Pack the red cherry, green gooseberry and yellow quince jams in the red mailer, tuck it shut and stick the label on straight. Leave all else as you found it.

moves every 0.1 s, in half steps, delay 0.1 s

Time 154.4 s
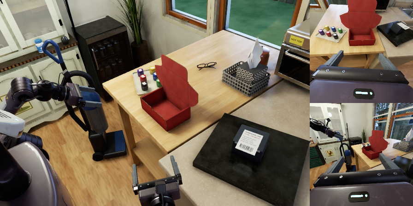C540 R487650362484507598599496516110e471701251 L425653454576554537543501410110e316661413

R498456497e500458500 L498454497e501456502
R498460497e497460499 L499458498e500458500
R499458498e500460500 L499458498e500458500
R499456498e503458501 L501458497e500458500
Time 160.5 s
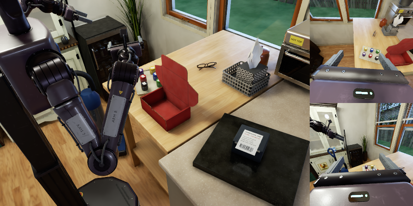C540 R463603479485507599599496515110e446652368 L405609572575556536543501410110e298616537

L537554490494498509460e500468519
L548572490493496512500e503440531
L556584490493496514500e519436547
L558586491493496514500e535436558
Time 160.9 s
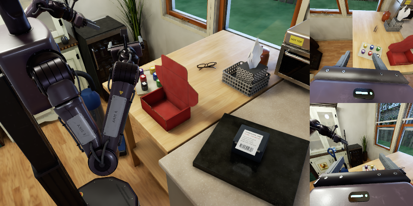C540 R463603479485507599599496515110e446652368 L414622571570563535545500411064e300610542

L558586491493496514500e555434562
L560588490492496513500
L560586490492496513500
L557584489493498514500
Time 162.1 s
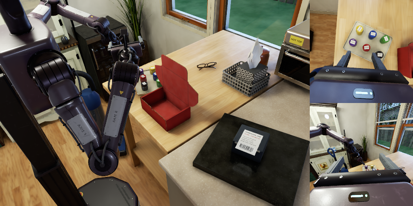C540 R463603479485507599599496515110e446652368 L454681566541588525553500415065e362584569

L541556490494498509500
L515520493
hold
L494496499499500498500
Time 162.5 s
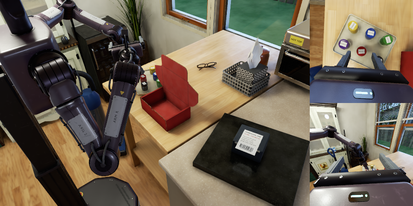C540 R464603479485507599599497515110e446652368 L463694565534591522554501416065e377590567

hold
L500500500
L504520502
L508544505
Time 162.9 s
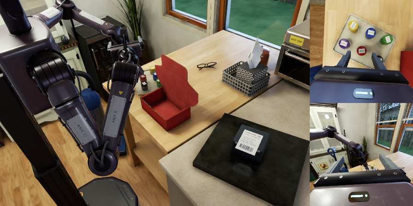C540 R463603479485507599599496515110e446652368 L462693565534591522554500416065e377590567

L508554505
L508554505
L508546505500498500500e532522487
L508538505500498500468e527520487
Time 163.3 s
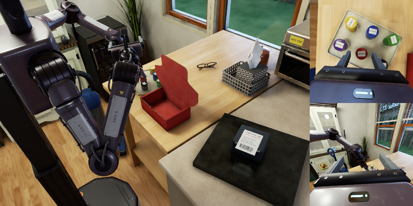C540 R464603479485507599599497515110e446652368 L465705566534591522554500416065e381596565

L505522504
L498512501
hold
hold
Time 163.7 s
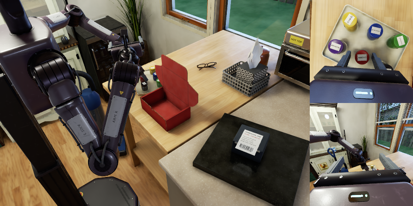C540 R463603479485507599599497515110e446652368 L466711567534592522555500416065e385599563

hold
hold
hold
hold
hold
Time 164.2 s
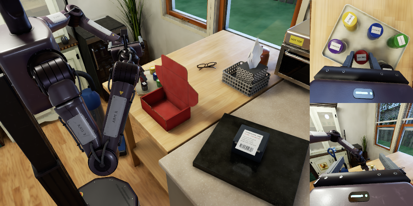C540 R463603479485507599599497515110e446652368 L466711567534592522555500416044e385599563

hold
L498498497
L497496495
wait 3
L497454499
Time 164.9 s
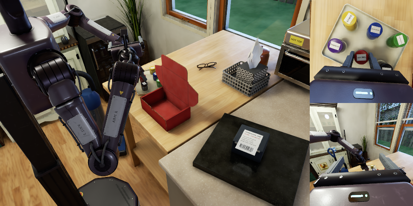C540 R463603479485507599599496515110e446652368 L466711567534592522554500416044e385599563

L498410497500502500500
L501400476500506500500
L501416450500510500500
L505442423500516500500e511466495
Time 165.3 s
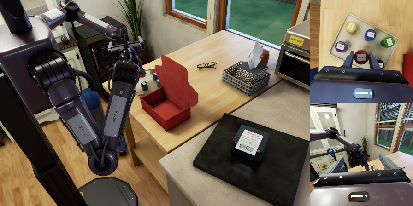C540 R463603479485507599599496515110e446652368 L466696565534591521553500415044e380591566

L510466405500520500500e530482490
L520482399500518500500e541492483
L529488398500516500500
L536492401500512500500
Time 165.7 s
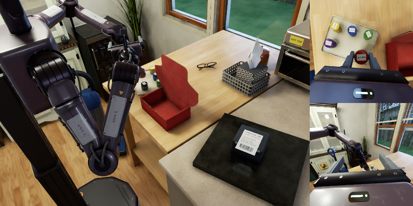C540 R463603479485507599599496515110e446652368 L469687545537591516541500409044e385586564

L538494404500510500500
L543496405500510500500
L546496406500508500500
L548498409499508498500
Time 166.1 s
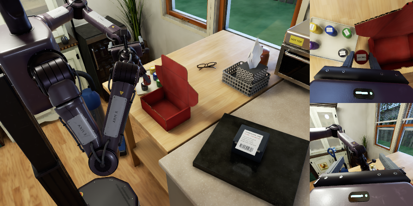C540 R463603479485507599599496515110e446652368 L478686524538592513533500406044e399588556

L549500411499508498500e563510440
L549500411500506500500e565510431
L549500411502506499500e560514428
L549502411499506498500e553514423
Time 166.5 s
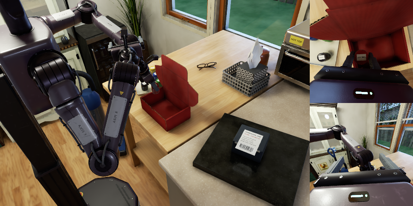C540 R464603479485507599599497515110e446652368 L489687504538592511528500404044e414590542

Re506502501 L550500412499506498500e548516419
L552498414500506500500
R496498500 L546498420500504500500
L525502450501504497500
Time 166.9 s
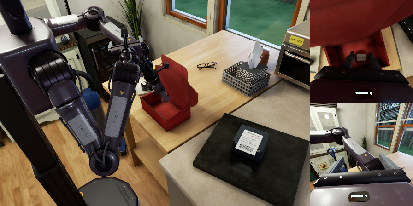C540 R464603479485507599599496515110e446652368 L502687484539592509523500403044e424594524

L505498485
L496496505499500498500
L496496505
hold
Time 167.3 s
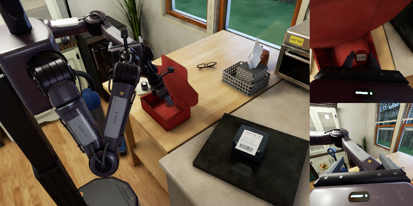C540 R464603478485507599599497515110e446652368 L505688477540591509522500402044e427595518

L499506498
L511540502
L523576506
L520588506
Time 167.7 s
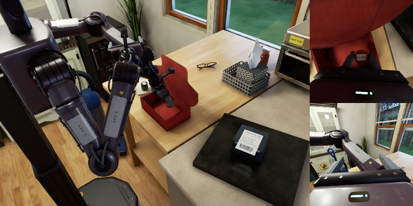C540 R463603479485507599599497515110e446652368 L507692478540591509522500402044e427598516

L509580503502500499500e496568460
L499556503e493556474
L494534502500500500512e494534483
L494514502
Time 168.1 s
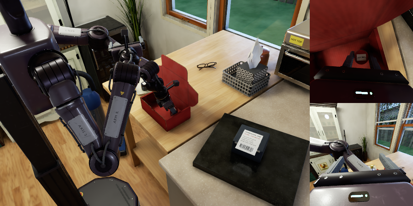C540 R464603479485507599599497515110e446652368 L510709478539592509522500402044e426611508

hold
L497500502
L497500502
hold
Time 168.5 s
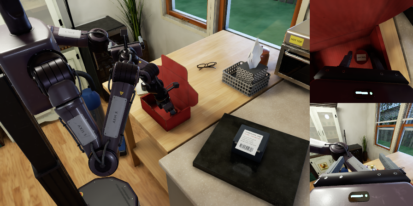C540 R463603479485507599599496515110e446652368 L510711478539592509522500402056e426612507

hold
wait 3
L495498503
hold
hold
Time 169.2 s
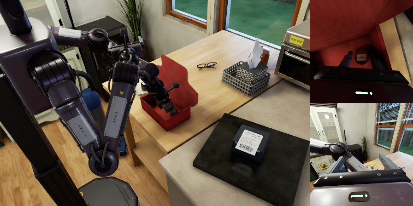C540 R464603479485507599599497515110e446652368 L510711479539592509522500402056e426612508

L496496500
hold
L494490499
L491456497
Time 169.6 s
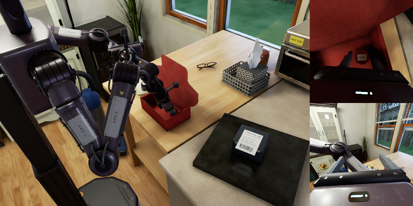C540 R464603479485507599599497515110e446652368 L510711479539592509522500402056e426612508

L484418498500500500508
L474406512
L464418528500504500500
L452446555500508500500
